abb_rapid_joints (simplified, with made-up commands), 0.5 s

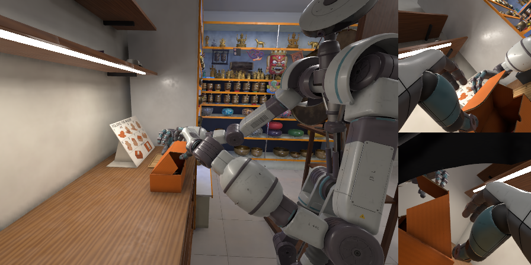R joints 48 24 -6 51 119 -96 -95, 747 -240 991, 12 86 -50, -3 50 86, 66, tips 21 18 155, 30 104 155, 6 104 155. L joints 22 20 -19 116 74 -42 -50, 620 -28 1061, 49 -61 -62, -22 60 -77, 69, tips 22 -13 153, 30 -103 154, 6 -102 154. Torso joints 554. Base. Camera 528 796 1316, 1 -98 -22, -100 -2 3
T_ROB_R: MoveAbsJ [47.9,23.6,-6.3,50.9,119.5,-95.6,-94.7], v10, fine, tool0;
T_ROB_R: g_MoveTo 65.6;
T_ROB_R: Set_thumb [20.7,17.8,154.6];
T_ROB_R: Set_index [29.6,103.8,155.0];
T_ROB_R: Set_middle [6.1,103.9,154.6];
T_ROB_L: MoveAbsJ [21.9,20.2,-18.5,115.9,74.0,-41.7,-49.9], v10, fine, tool0;
T_ROB_L: g_MoveTo 68.8;
T_ROB_L: Set_thumb [21.8,-13.3,153.4];
T_ROB_L: Set_index [30.3,-102.9,154.4];
T_ROB_L: Set_middle [5.8,-102.2,154.0];
Set_torso [554.4];
Set_base [0.0,0.0,0.0];

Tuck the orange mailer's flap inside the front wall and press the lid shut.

T_ROB_R: MoveAbsJ [52.7,20.7,-6.8,39.3,118.1,-101.6,-119.3], v100, fine, tool0;
T_ROB_R: g_MoveTo 65.4;
T_ROB_R: Set_thumb [20.2,17.7,154.6];
T_ROB_R: Set_index [29.1,103.5,154.8];
T_ROB_R: Set_middle [6.2,103.5,154.6];
T_ROB_L: MoveAbsJ [16.6,16.3,-17.3,121.3,59.9,-38.2,-40.8], v50, fine, tool0;
T_ROB_L: g_MoveTo 68.4;
T_ROB_L: Set_thumb [21.4,-13.3,153.6];
T_ROB_L: Set_middle [5.8,-102.1,154.0];
Set_base [-0.1,0.0,0.0];
